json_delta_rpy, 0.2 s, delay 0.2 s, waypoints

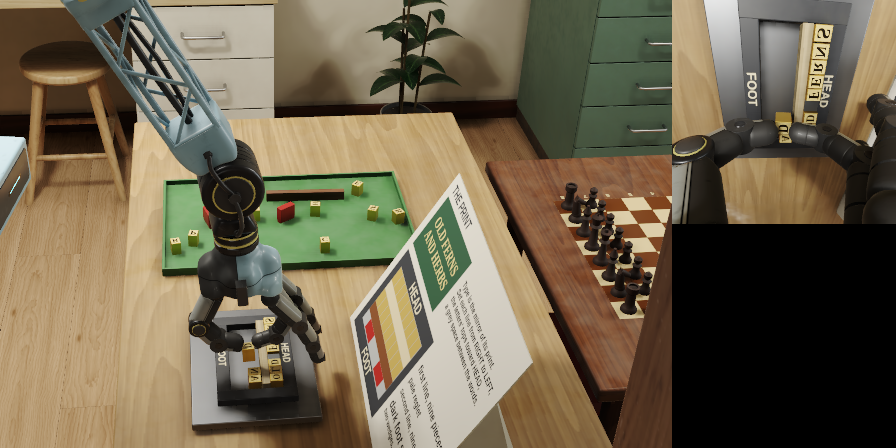R 567 -98 68, 7 1 -100, 98 16 7, 10, tips 0 -18 158, 30 97 176, 0 15 160, -30 95 176. Camera 698 -1245 1030, -1 84 -55, 100 3 3

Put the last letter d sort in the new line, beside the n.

{"arm": {"position": {"x": 0.6, "y": -0.3, "z": -2.8}, "rotation": {"roll": -0.2, "pitch": -0.1, "yaw": 0.2}, "grip": 0.00, "thumb": {"thumb_x": 0.0, "thumb_y": 5.8, "thumb_z": -3.0}, "index": {"index_x": 0.0, "index_y": -0.4, "index_z": 0.2}, "middle": {"middle_x": 0.0, "middle_y": -8.0, "middle_z": -4.1}, "ring": {"ring_x": 0.0, "ring_y": -0.2, "ring_z": 0.1}}}
